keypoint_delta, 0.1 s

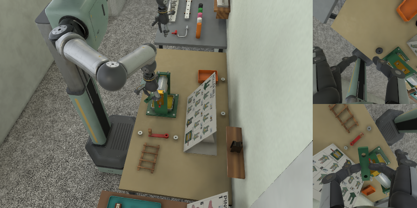R -74 969 812, -1 100 0, -74 -1 68, 15, tips 0 -17 128, 23 78 145, 0 15 130, -23 89 140. L 2 953 1370, 0 100 -1, 50 0 -87, 38, tips 0 29 145, 23 -100 131, 0 -27 147, -23 -103 129. Base. Camera 1277, -4 78 62, 100 5 0

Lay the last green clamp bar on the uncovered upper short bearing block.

R506501522493501518506501485t500506497i500500500m500488493r500501500 L500500500498500504503500496t500500500i500497497m500500500r500499500 B500500500
